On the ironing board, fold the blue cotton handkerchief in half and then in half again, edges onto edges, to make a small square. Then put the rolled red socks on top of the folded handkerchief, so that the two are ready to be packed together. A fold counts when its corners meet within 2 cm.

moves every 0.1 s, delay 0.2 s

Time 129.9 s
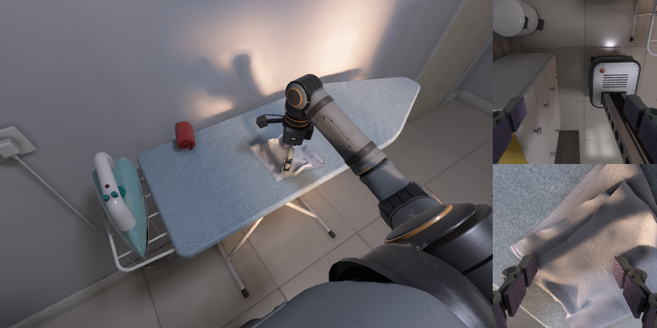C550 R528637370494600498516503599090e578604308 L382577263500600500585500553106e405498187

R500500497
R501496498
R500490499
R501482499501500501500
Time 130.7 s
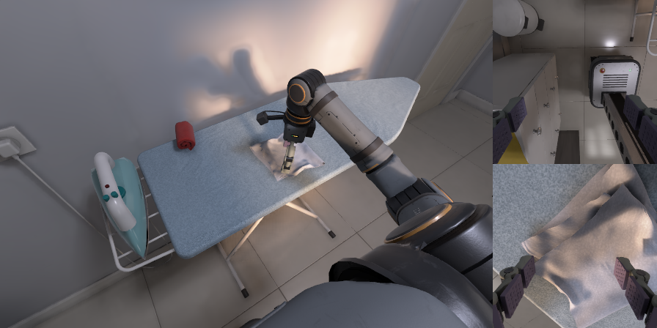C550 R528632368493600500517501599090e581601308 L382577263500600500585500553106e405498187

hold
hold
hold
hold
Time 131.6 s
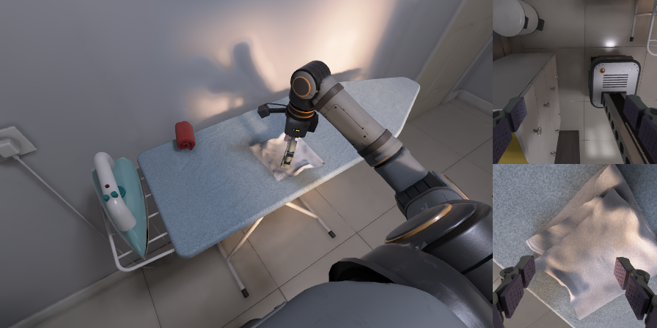C550 R527627369491600503520499598090e584597310 L382577263500600500585500553106e405498188

R486495517503526504460
R486495518503527505468
R486496518503527505467
R487497517504526504500
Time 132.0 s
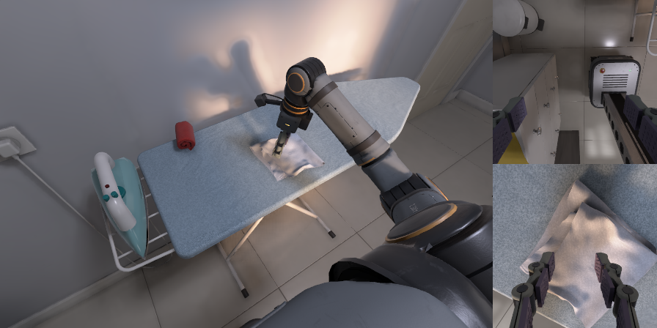C550 R523627375488599508545498589041e577601311 L382577263500600500585500553106e405498187

R489500515503524503495
R492507511500517501500
R495515507496509498500
R497520504494503496500
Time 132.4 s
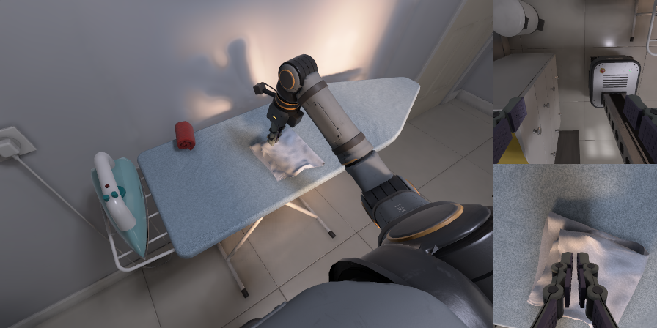C550 R519626380487598515569498573005e569604313 L382577263500600500585500553106e405498187

R498520501494501496500
R499516500
R501512499
R501507499
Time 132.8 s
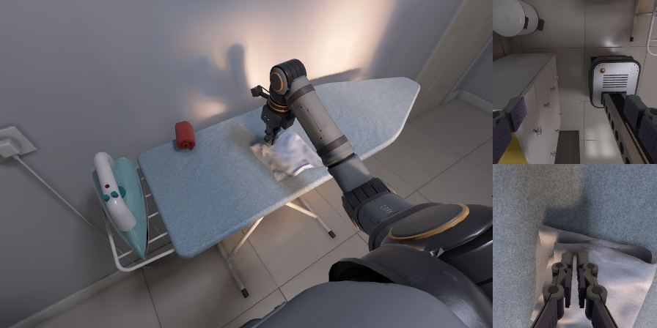C550 R517632383491599511577500564005e561607313 L382577263500600500585500553106e405498187

hold
R498500499
R494500499
R492500499
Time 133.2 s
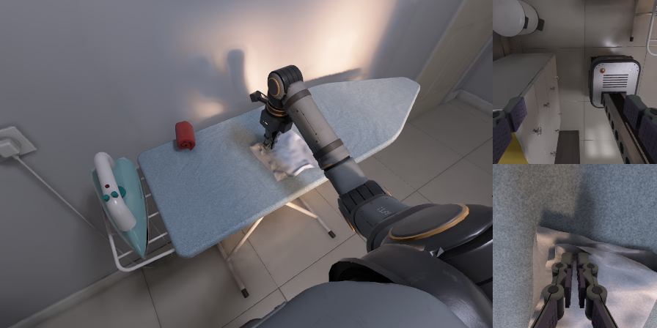C550 R517635383492599510577500564005e560608313 L382577263500600500585500553106e405498187

R490500498
R491500498
R491500498
R494500499
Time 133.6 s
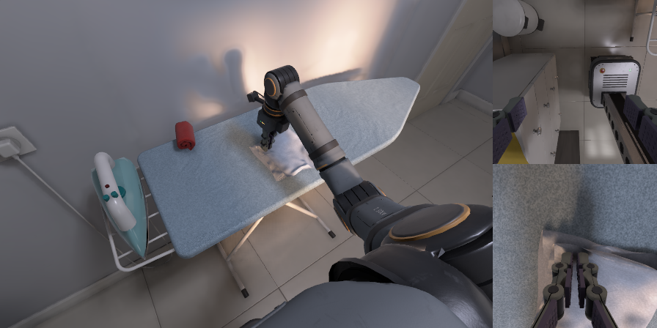C550 R514635383492599510577500564004e557609313 L382577263500600500585500553106e405498187

R497499500
R500493500
R501487498
R506479493503500502500
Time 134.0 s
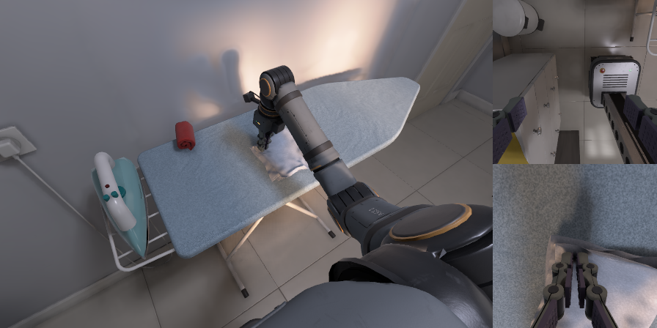C550 R512635383492599510577500564004e554610313 L382577263500600500585500553106e405498188

R512477484505501504500
R522479472504503503500
R530484461499506502500
R533492456492508500500
